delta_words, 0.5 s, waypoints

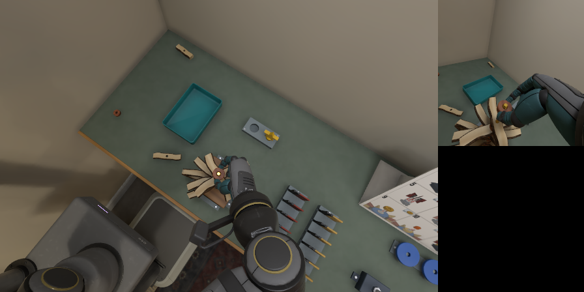R 4 419 40, -41 91 11, 26 0 97, 12, tips 13 21 105, 13 54 106, 5 37 58. Base. Camera 729, 0 97 23, 100 0 0

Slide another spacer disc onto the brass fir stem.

R down 43 close 12t500505499i501496499m500500500
